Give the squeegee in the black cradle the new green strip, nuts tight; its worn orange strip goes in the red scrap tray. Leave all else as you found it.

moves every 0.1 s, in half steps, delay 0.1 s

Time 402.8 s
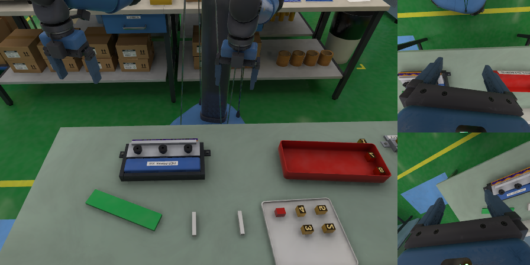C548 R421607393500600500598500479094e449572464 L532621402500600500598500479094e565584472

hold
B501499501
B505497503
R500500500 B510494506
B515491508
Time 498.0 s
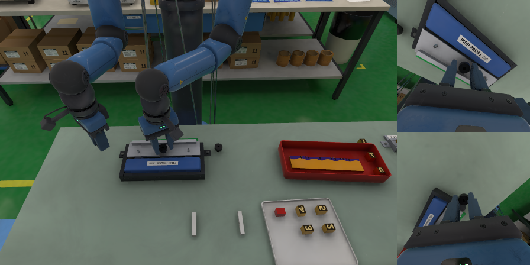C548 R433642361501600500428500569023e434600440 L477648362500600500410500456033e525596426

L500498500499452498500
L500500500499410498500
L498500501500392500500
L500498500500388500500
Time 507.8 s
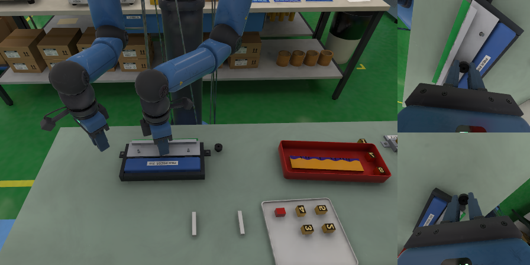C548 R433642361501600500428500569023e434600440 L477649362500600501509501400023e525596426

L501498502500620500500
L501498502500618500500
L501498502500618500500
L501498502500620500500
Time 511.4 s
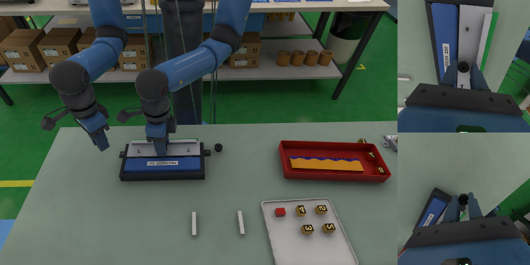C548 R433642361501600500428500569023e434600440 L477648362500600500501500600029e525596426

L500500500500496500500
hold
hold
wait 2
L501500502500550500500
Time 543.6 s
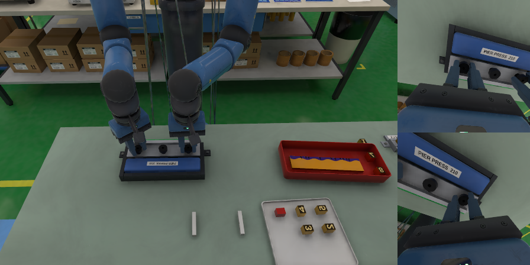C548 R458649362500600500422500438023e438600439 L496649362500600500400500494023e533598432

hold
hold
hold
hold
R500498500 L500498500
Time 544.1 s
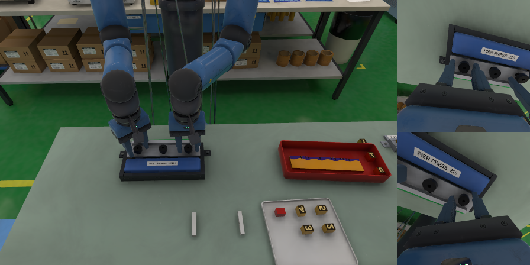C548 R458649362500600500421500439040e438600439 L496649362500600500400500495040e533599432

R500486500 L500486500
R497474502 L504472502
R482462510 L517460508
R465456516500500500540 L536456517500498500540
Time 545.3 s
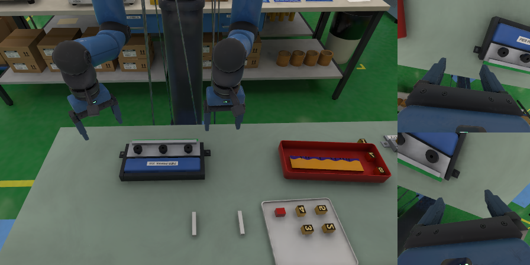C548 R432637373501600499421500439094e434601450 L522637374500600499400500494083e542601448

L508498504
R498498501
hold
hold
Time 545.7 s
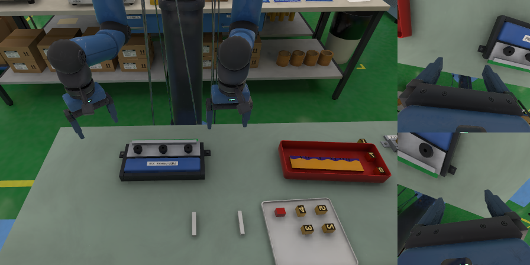C548 R429637374501600500421500439094e434601451 L524636375500600500400500494094e542601449

R500500500
hold
hold
hold
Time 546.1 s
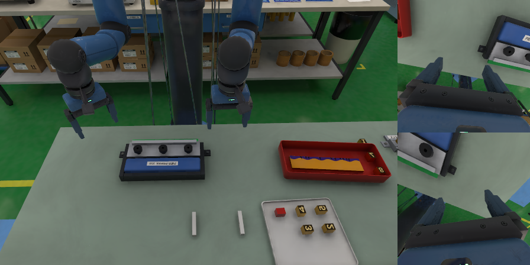C548 R429637374500600500421500439094e434601451 L524636375500600500400500494094e542601449

L500500500
hold
hold
hold
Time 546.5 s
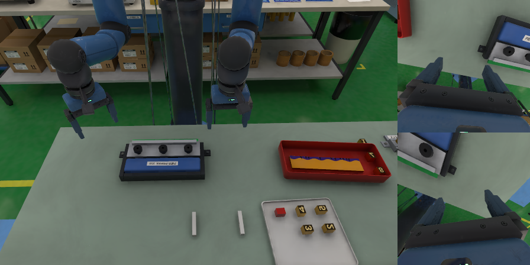C548 R429637374500600500421500439094e434601451 L524636375500600500400500494094e542601449

done
